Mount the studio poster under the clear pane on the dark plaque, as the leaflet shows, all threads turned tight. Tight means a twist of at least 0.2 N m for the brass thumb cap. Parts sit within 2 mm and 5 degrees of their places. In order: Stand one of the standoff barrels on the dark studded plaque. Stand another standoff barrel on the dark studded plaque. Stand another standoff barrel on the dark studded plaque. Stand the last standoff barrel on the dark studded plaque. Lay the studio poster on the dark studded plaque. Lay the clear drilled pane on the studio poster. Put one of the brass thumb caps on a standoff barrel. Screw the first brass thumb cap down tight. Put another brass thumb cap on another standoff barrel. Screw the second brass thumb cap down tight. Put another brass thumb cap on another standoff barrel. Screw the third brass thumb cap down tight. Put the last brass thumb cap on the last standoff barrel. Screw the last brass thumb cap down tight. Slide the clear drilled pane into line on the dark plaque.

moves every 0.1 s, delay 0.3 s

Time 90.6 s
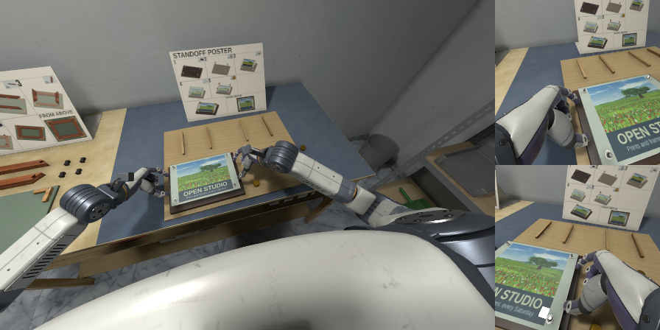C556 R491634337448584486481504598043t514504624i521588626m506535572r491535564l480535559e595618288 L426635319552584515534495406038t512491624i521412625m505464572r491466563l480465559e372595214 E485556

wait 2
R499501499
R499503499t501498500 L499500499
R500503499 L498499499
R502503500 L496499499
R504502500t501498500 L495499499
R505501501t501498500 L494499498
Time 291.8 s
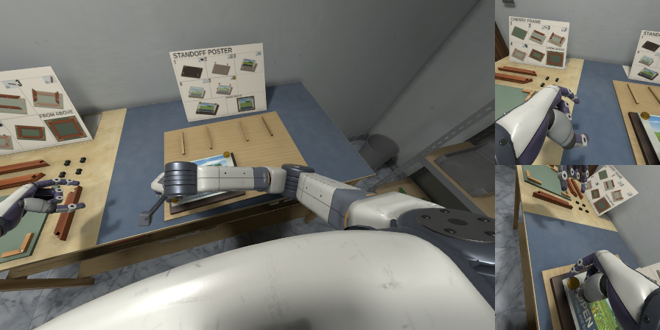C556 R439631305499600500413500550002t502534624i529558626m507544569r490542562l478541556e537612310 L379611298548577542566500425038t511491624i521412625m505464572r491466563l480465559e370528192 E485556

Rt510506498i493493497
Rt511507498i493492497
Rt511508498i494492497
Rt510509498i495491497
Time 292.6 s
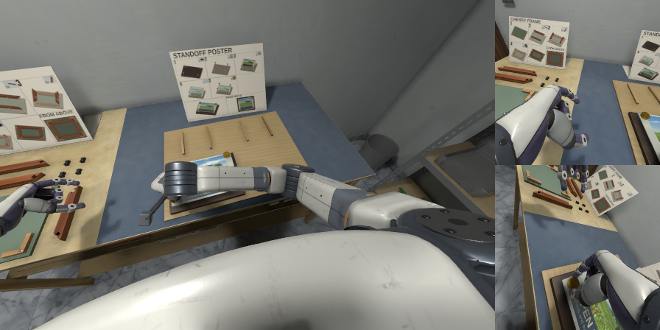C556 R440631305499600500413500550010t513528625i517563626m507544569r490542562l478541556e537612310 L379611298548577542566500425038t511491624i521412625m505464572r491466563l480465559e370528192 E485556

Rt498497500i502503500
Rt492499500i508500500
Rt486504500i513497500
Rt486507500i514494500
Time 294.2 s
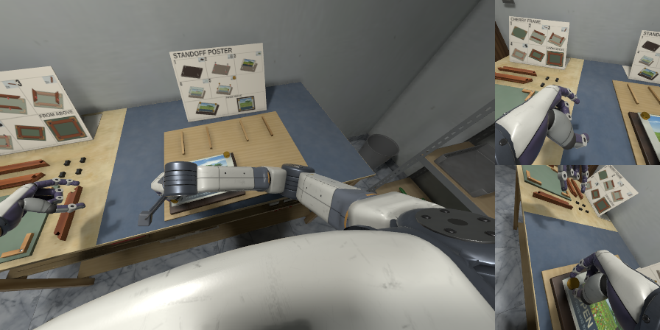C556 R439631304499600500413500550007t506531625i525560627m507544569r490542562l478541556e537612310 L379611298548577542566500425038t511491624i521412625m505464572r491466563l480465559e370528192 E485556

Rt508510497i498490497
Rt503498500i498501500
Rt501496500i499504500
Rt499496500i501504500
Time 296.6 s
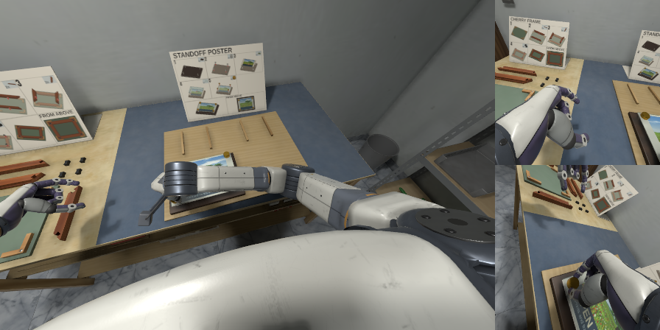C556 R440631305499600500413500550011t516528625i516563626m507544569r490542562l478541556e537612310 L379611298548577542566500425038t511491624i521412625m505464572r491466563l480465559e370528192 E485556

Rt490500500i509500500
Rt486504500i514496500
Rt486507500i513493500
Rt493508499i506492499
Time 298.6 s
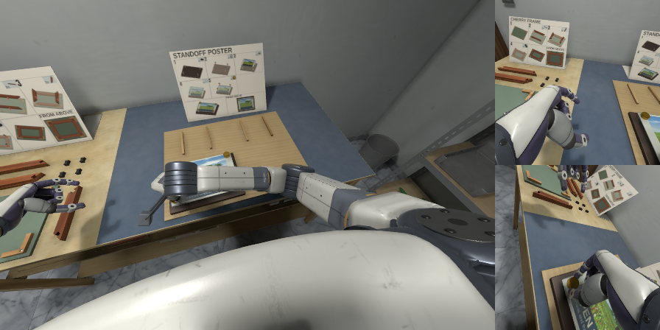C556 R440631305499600500413500550012t515527625i515564627m507544569r490542562l478541556e537612310 L379611298548577542566500425038t511491624i521412625m505464572r491466563l480465559e370528192 E485556

Rt487503500i512497500
Rt486507500i514494500
Rt490508500i509493500
Rt498509500i502492500
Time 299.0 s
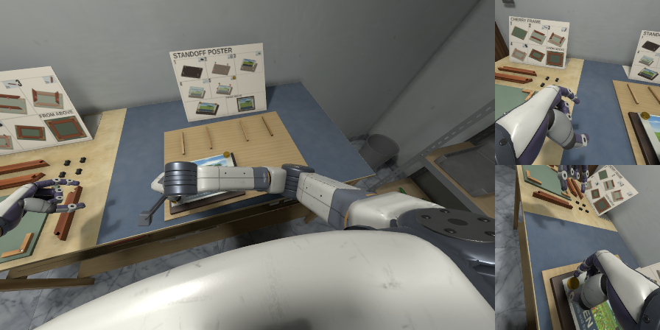C556 R440631305499600500413500550017t512524624i519567626m507544569r490542562l478541556e537612310 L379611298548577542566500425038t511491624i521412625m505464572r491466563l480465559e370528192 E485556

Rt505510499i496490498
Rt509511499i494489497
Rt509506500i495492498
R500500500t509505500i495493498
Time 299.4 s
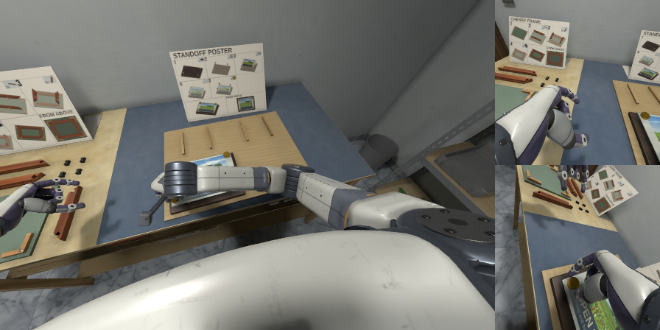C556 R440631305499600500413500550004t501533625i530559626m507544569r490542562l478541556e537612310 L379611298548577542566500425038t511491624i521412625m505464572r491466563l480465559e369528192 E485556

Rt509505499i494493497
Rt510505498i494493497
Rt510506498i493493497
Rt511507498i494492497
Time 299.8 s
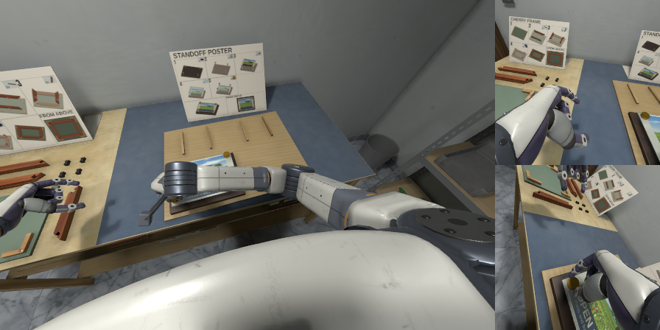C556 R439631305499600500413500550004t504533625i528559627m507544569r490542562l478541556e537612310 L379611298548577542566500425038t511491624i521412625m505464572r491466563l480465559e369528192 E485556

Rt510508498i494492497
Rt510510497i496491497
Ri497490497
Rt503499499i497501499
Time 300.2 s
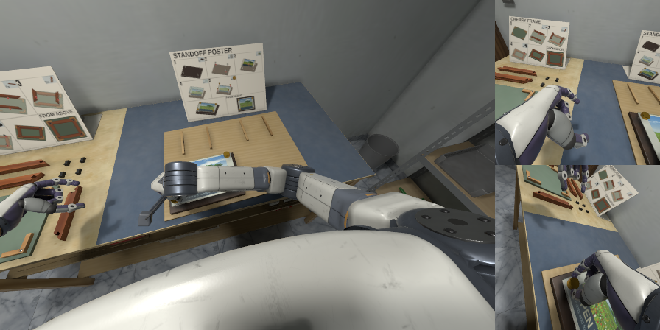C556 R439631305499600500413500550010t510529625i520562627m507544569r490542562l478541556e537612310 L379611298548577542566500425038t511491624i521412625m505464572r491466563l480465559e370528192 E485556

Rt502496500i499504500
Rt500496500i500504500
Rt496498500i505503500
Rt489501500i510499500
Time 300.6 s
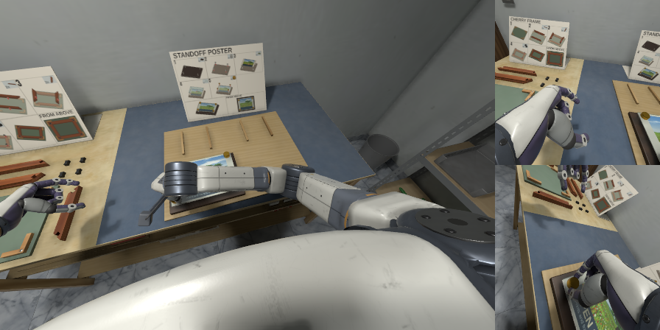C556 R440631305499600500413500550013t515527624i515564626m507544569r490542562l478541556e537612310 L379611298548577542566500425038t511491624i521412625m505464572r491466563l480465559e370528192 E485556

Rt485505500i514495500
Rt487507500i512493500
Rt495508499i505492499
Rt503510499i498491498
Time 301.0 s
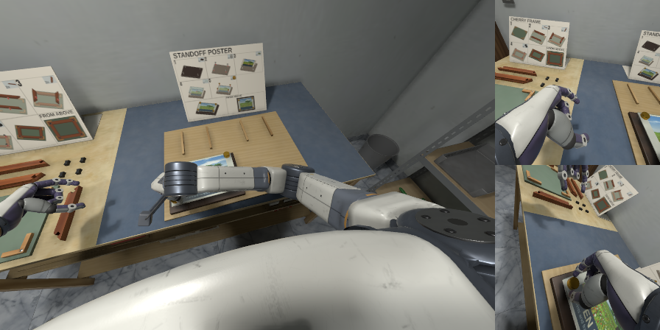C556 R440631305499600500413500550016t509525625i522566626m507544569r490542562l478541556e537612310 L379611298548577542566500425038t511491624i521412625m505464572r491466563l480465559e369528192 E485556

Rt508511499i494489497
Rt509507500
Ri495493498
Rt509505499i495493498
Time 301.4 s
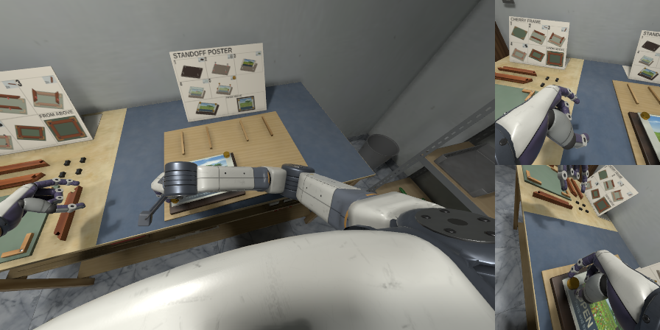C556 R439631305499600500413500550003t502534624i530558626m507544569r490542562l478541556e537612310 L379611298548577542566500425038t511491624i521412625m505464572r491466563l480465559e369528192 E485556

Rt510505498i494493497
Rt510506498i493493497
Rt511507498i493493497
Rt511508498i494492497
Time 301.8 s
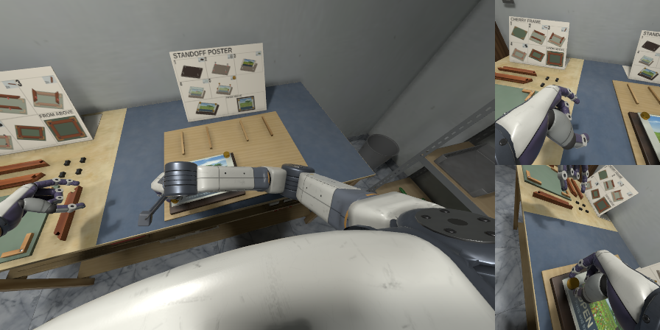C556 R439631305499600500413500550004t504532625i527559626m507544569r490542562l478541556e537612310 L379611298548577542566500425038t511491624i521412625m505464572r491466563l480465559e369528192 E485556

Ri495491497
Rt508510497
Rt504500500i497500500
Rt502497500i498503500
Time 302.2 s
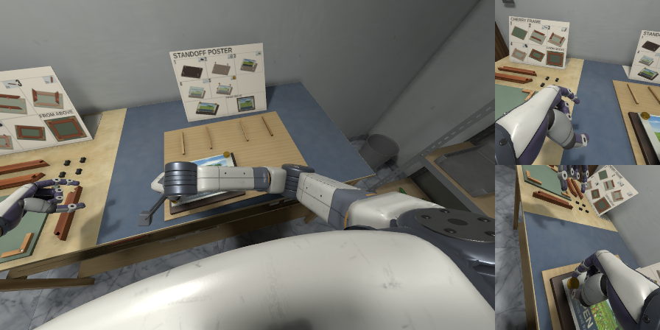C556 R439631305499600500413499550010t511528625i520562626m507544569r490542562l478541556e537612310 L379611298548577542566500425038t511491624i521412625m505464572r491466563l480465559e370528192 E485556

Rt502496500i499505500
Rt498497499i502503499
Rt492499499i508501499
Rt486504500i513497500
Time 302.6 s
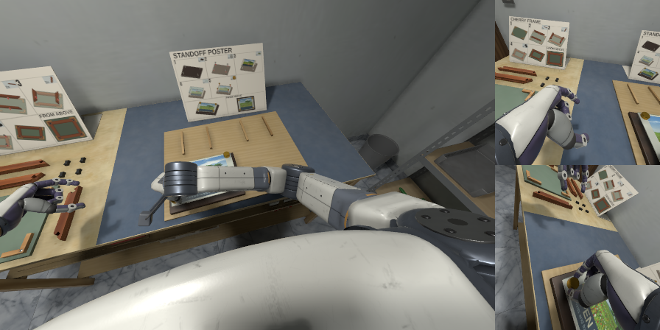C556 R440631305499600500413500550014t515526625i515565627m507544569r490542562l478541556e537612310 L379611298548577542566500425038t511491624i521412625m505464572r491466563l480465559e370528192 E485556

Rt486507500i514494500
Rt492508500i508493500
Rt500509500i500491499
Rt506510499i494489498
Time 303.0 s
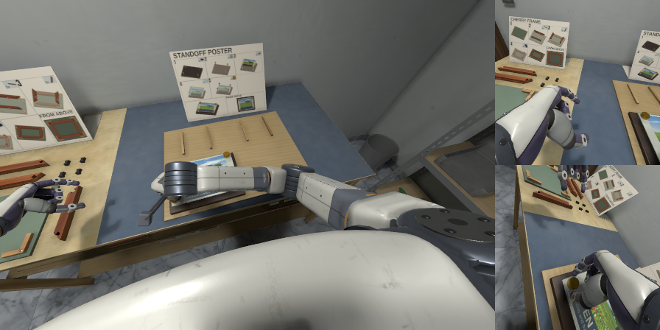C556 R440631305499600500413500550015t506525624i526565626m507544569r490542562l478541556e537612310 L379611298548577542566500425038t511491624i521412625m505464572r491466563l480465559e369528192 E485556

Rt508510499i494489497
Rt508506500i495492498
Rt509505499
Rt510505499i495493497
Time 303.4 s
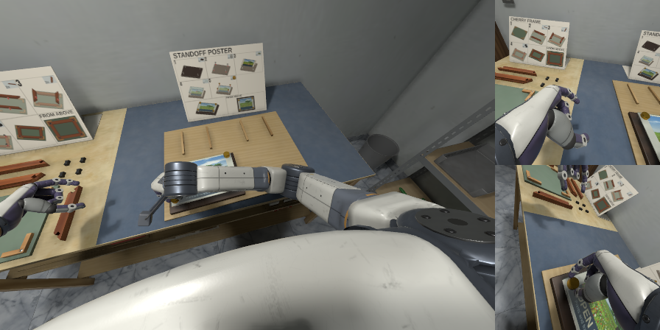C556 R439631305499600500413500550002t502534624i529558626m507544569r490542562l478541556e537612310 L379611298548577542566500425038t511491624i521412625m505464572r491466563l480465559e369528192 E485556

Rt510506498i494493497
Rt511506498i493493497
Rt511507498i493493497
Rt510509498i494492497
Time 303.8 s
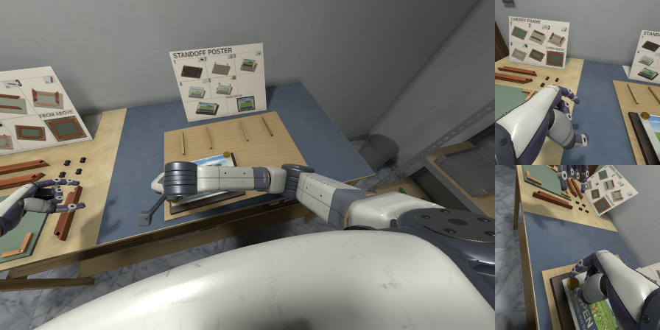C556 R439631305499600500413500550005t505531625i527559626m507544569r490542562l478541556e537612310 L379611298548577542566500425038t511491624i521412625m505464572r491466563l480465559e369528192 E485556

Rt509510497i495491497
hold
Rt503498499i498502499
Rt501496500i499504500
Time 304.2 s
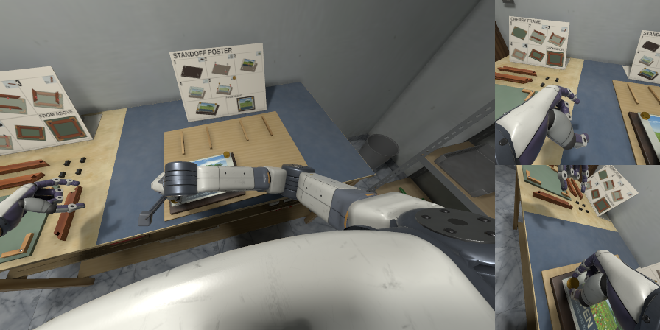C556 R440631305499600500413500550010t513528625i518563626m507544569r490542562l478541556e537612310 L379611298548577542566500425038t511491624i521412625m505464572r491466563l480465559e370528192 E485556

Rt499496500i501504500
Rt494498500i506502500
R500500500t488502500i512498500
Rt485506500i514495500
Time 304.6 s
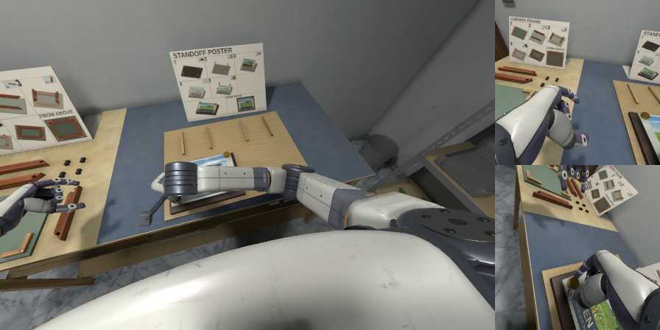C556 R440631305499600500413500550015t516525624i515565626m507544569r490542562l478541556e537612310 L379611298548577542566500425038t511491624i521412625m505464572r491466563l480465559e370528192 E485556

Rt489508500i510493500
Rt496508499i503492499
Rt504510499i496490498
Rt508510499i494489497
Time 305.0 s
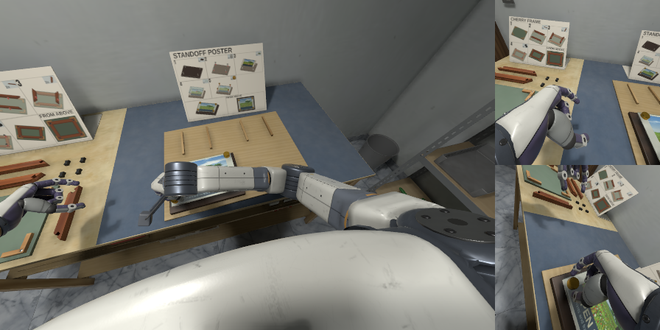C556 R440631305499600500413500550012t503527625i529564626m507544569r490542562l478541556e537612310 L379611298548577542566500425038t511491624i521412625m505464572r491466563l480465559e369528192 E485556

Rt509506500i495492498
Ri495493498
Rt509505499i494493497
Rt510506499i494493497
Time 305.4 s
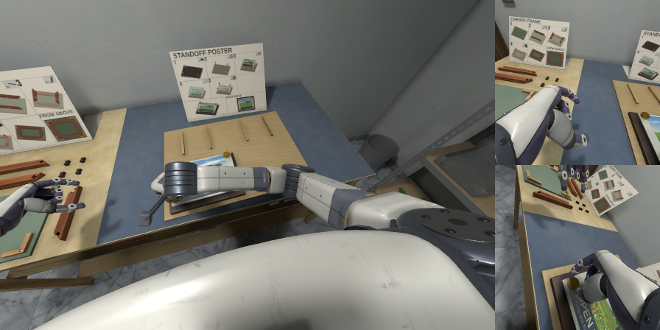C556 R439631304499600500413500550002t502534624i529558626m507544569r490542562l478541556e537612310 L379611298548577542566500425038t511491624i521412625m505464572r491466563l480465559e370528192 E485556

Rt510506498i493493497
Rt511507498i494492497
Rt510508497i494492497
Rt509509497i495491497
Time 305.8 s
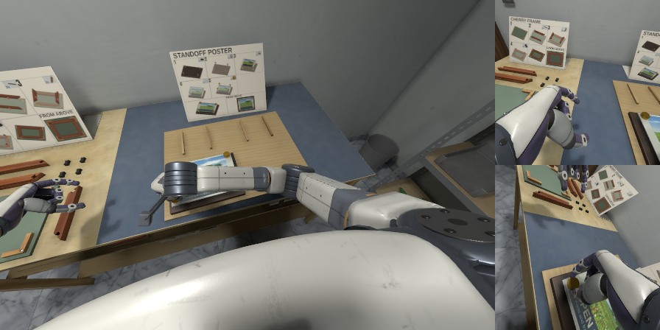C556 R439631305499600500413500550007t506531625i525560626m507544569r490542562l478541556e537612310 L379611298548577542566500425038t511491624i521412625m505464572r491466563l480465559e370528192 E485556

Rt508510497
Rt503500500i497500500
Rt501497500i499504500
Rt500496500i500504500
